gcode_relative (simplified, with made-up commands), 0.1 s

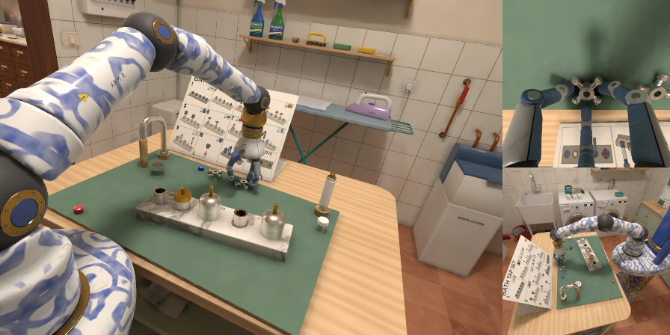R 646 -46 25, 0 0 -100, 50 86 0, 42, tips 0 -29 147, 25 14 147, -25 14 147. Base. Camera -48 -334 440, 84 33 -44, 42 -90 13

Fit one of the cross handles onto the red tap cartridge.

G91 G1 X0.0 Y0.0 Z0.0 A0.0 B0.0 C0.0 S42.1
